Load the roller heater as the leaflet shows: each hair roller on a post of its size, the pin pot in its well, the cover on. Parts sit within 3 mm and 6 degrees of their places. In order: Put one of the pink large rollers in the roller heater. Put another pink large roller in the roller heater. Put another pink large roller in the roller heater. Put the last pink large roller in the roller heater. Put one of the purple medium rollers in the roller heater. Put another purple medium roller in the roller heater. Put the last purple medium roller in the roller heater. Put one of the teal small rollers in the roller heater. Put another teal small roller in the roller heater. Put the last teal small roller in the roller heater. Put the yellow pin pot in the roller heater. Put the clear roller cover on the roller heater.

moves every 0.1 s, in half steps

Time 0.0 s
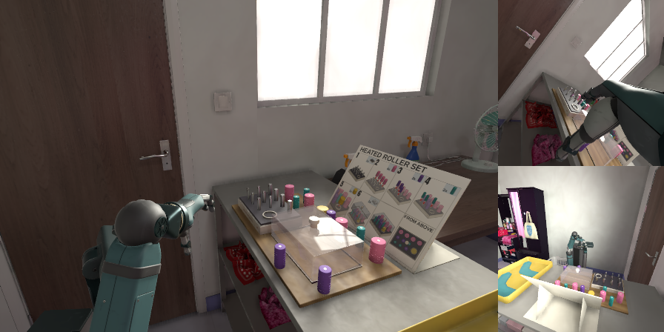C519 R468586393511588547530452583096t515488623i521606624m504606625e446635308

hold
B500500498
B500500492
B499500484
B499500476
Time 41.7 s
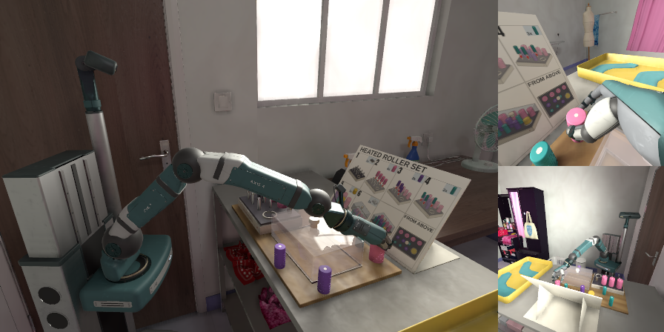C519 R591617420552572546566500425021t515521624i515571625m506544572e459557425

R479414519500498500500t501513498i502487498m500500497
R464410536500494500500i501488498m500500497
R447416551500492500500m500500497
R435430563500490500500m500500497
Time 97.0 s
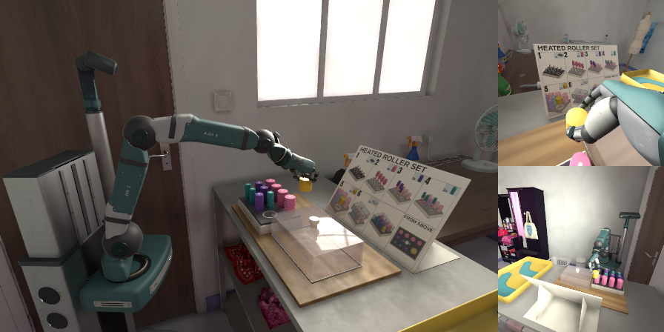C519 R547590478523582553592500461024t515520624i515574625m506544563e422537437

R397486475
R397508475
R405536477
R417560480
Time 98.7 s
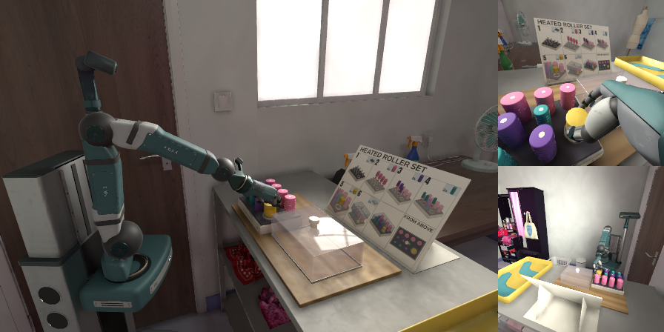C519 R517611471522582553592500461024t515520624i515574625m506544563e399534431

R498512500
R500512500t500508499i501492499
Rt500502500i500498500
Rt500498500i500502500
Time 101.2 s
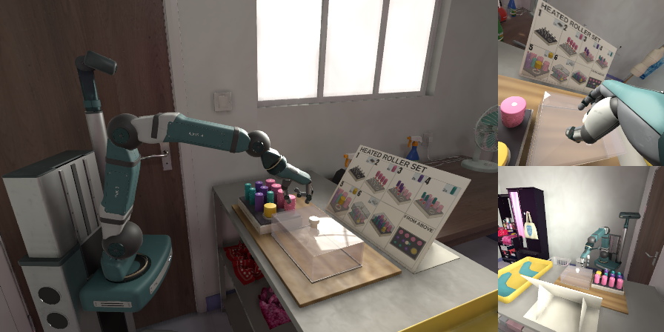C519 R539596445506599515599496486026t515519624i516575626m506544575e419536433

R553514441474480507500
R542518452480482507500
R528518467486488505500
R515510481492494502500
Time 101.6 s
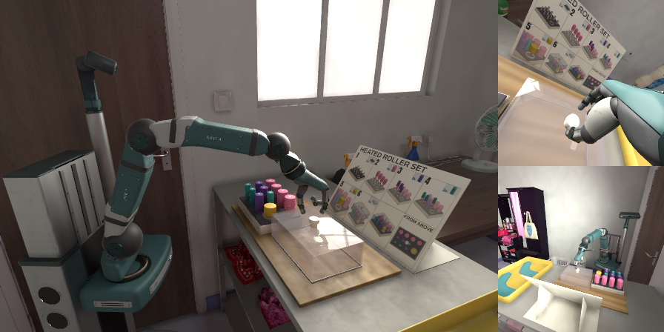C519 R547599436500600502600500498026t515519624i516575626m506544575e430539431

hold
hold
hold
R500518500t500503500i500498500
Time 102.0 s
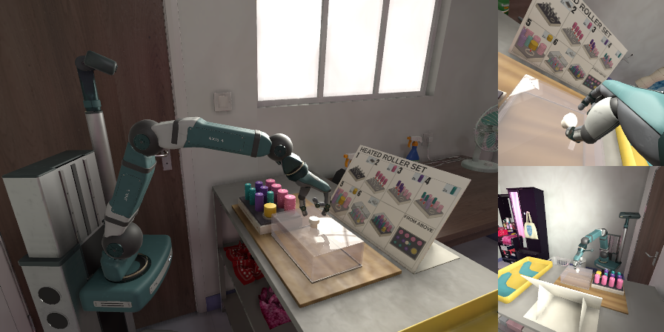C519 R548600434500600500600500500026t515519624i516575626m506544575e431539431

R500532500t500507499i500493499m500500498
R498534500t500511500i500489500m500500499
R498522500t500511500i500488500
R500512500t500501500i500498500m500500501
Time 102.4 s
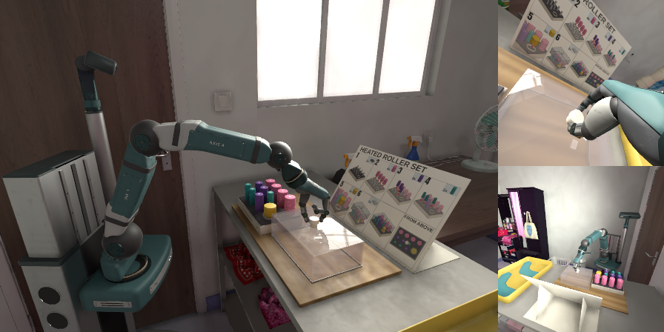C519 R548606434500600500600500499014t515526624i515568626m506544573e431540431

R500506500500500500500t500503499i500496498m500500499
Rt501508497i501491496m500500497
Rt501512497i501488497
Rm500500497
Rt501513497i502488497m500500497
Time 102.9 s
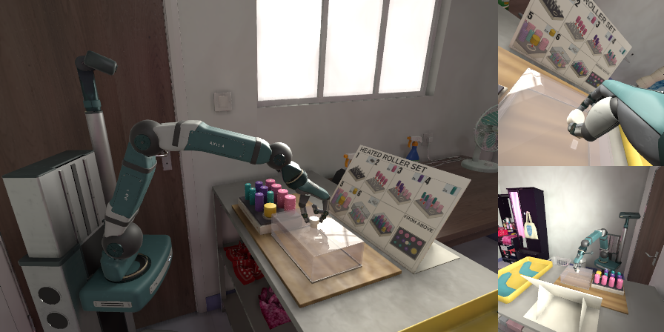C519 R548606434500600500600500499014t515526624i515567625m506544571e431540431

Rm500500497
R500498500m500500497
R500492498502502500500
R502492494508512500500m500500497
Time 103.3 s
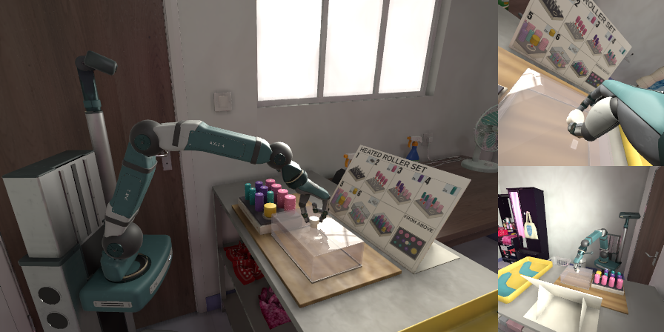C519 R548606434500600500600500499014t515527624i516567625m506544567e431540431

R503492486514522499500
R505496482518530497500
R507498478522534497500i501488497m500501498
R505498478522534495500
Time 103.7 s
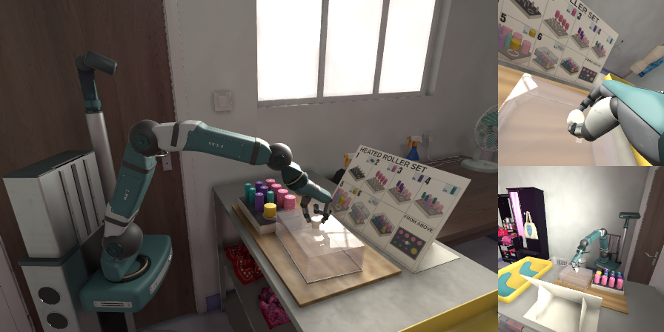C519 R549605432502599512598500480014t515527624i516567625m506544565e431540430

R505500478522534493500
R503498478524534491500
R501498478524534491500
R499498484523532489500
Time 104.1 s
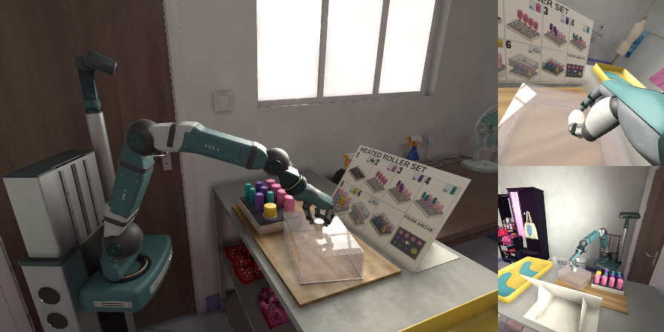C519 R550605428513596527590500457014t514527624i515567625m506545564e429539429

R497500488523530489500
R496500492523528487500
R496500494521526485500
R494500496521522483500
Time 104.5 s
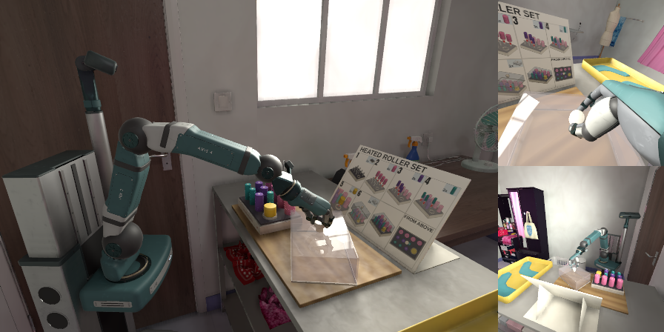C519 R550605427528588538580500440014t513527624i515567625m506545564e425537429

R496500498517518485500
R498494500506506496500
R502488500492492506500t504512497m500500499
R504484502483482513500
